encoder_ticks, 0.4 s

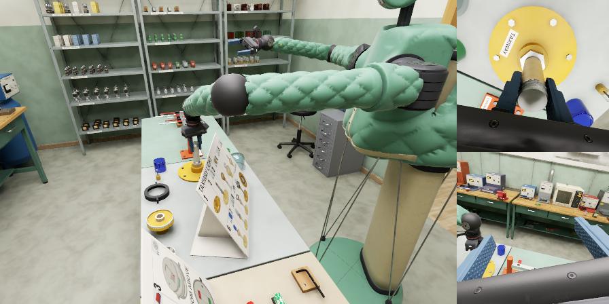R joints 18 86 -8 124 -84 14 -25, 721 -414 1330, 81 58 -7, 56 -74 37, 110. L joints 92 22 -110 85 -86 71 -165, 850 8 915, 0 0 -100, 73 68 0, 32. Torso joints 737. Base. Camera 479 1086 1474, 17 -87 -46, -98 -18 -2
2257,3029,1954,3458,1088,2211,1760,110,3094,2296,795,3011,1065,2852,172,32,737,0,0,2048

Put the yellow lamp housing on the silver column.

2257,3029,1954,3457,1089,2211,1760,110,3094,2296,796,3011,1065,2853,163,55,737,0,0,2048
